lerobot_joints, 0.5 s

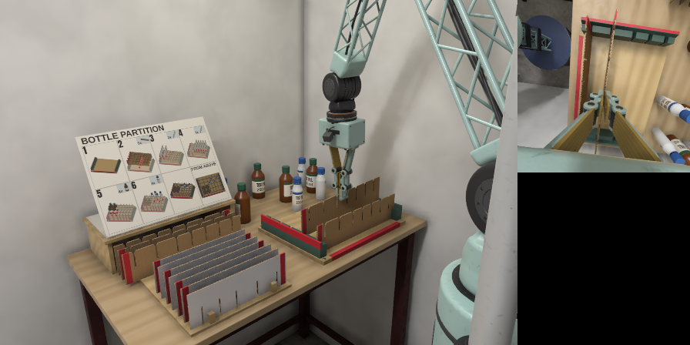R joints 17 29 126 -6 25 -102, 599 -194 144, 0 -4 -100, 100 0 0, 1. Torso joints 147. Camera -199 757 620, 75 -58 -31, -62 -78 -4
{"j1.pos": 17.5, "j2.pos": 29.4, "j3.pos": 125.5, "j4.pos": -5.7, "j5.pos": 24.6, "j6.pos": -102.2, "grip.pos": 1, "t1.pos": 147.0}

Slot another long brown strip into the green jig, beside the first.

{"j1.pos": 18.5, "j2.pos": 31.9, "j3.pos": 126.1, "j4.pos": -2.5, "j5.pos": 21.6, "j6.pos": -106.1, "grip.pos": 0, "t1.pos": 147.0}
